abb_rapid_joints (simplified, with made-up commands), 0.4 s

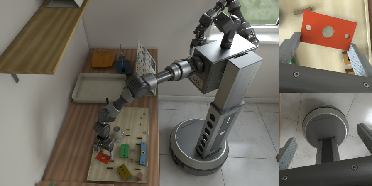R joints 123 11 -110 130 -59 17 -153, 377 -86 995, 0 0 -100, 0 -100 0, 110. L joints 32 106 -114 56 -24 36 10, -60 902 859, -21 13 -97, 82 57 -10, 86. Torso joints 700. Base. Camera -718 972 2063, 62 -29 -73, -45 -89 -2
T_ROB_R: MoveAbsJ [122.9,11.0,-110.0,129.6,-59.5,16.8,-152.6], v10, fine, tool0;
T_ROB_R: g_MoveTo 110.0;
T_ROB_L: MoveAbsJ [32.0,106.3,-114.3,56.3,-24.2,35.6,10.4], v10, fine, tool0;
T_ROB_L: g_MoveTo 85.9;
Set_torso [699.8];
Set_base [0.0,0.0,0.0];

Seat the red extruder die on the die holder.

T_ROB_R: MoveAbsJ [122.9,10.9,-110.0,129.5,-59.5,16.9,-152.6], v10, fine, tool0;
T_ROB_L: MoveAbsJ [19.2,117.5,-88.3,77.2,-35.0,25.4,7.9], v300, fine, tool0;
T_ROB_L: g_MoveTo 80.4;
Set_base [-0.2,0.0,0.0];
